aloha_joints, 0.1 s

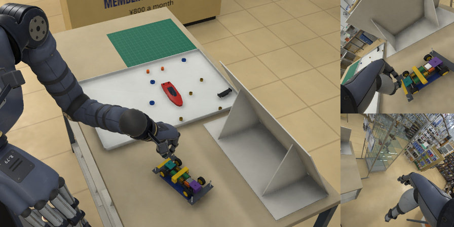R joints 112 52 -75 118 84 -97 64, 475 -189 467, 0 0 -100, 100 0 0, 96, tips 15 -12 123, 21 106 124, 4 106 125, -13 107 122, -28 104 102. L joints 7 13 -15 116 -24 -111 70, 452 286 74, 0 0 -100, -41 -91 0, 0, tips 15 -42 122, 17 -52 123, 6 -44 68, -10 -40 59, -21 -39 54. Torso joints 734. Base. Camera 789 -417 1010, -30 65 -70, 91 42 0
[0.127, 0.223, -0.253, 2.022, -0.416, -1.937, 1.215, 0.00, 0.015, -0.042, 0.122, 0.017, -0.052, 0.123, 0.006, -0.044, 0.068, -0.010, -0.040, 0.059, -0.021, -0.039, 0.054, 1.961, 0.907, -1.306, 2.060, 1.461, -1.699, 1.126, 1.00, 0.015, -0.012, 0.123, 0.021, 0.106, 0.124, 0.004, 0.106, 0.125, -0.013, 0.107, 0.122, -0.028, 0.104, 0.102, 0.734, 0.000, 0.000, 0.000]

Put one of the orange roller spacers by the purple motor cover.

[0.010, 0.346, -0.153, 2.159, -0.261, -1.852, 1.091, 0.07, 0.015, -0.029, 0.124, 0.016, -0.065, 0.125, 0.007, -0.044, 0.070, -0.009, -0.039, 0.063, -0.021, -0.039, 0.059, 1.961, 0.904, -1.307, 2.059, 1.460, -1.700, 1.127, 1.00, 0.015, -0.012, 0.123, 0.021, 0.106, 0.124, 0.004, 0.106, 0.125, -0.013, 0.107, 0.122, -0.028, 0.104, 0.102, 0.735, 0.000, 0.000, 0.000]
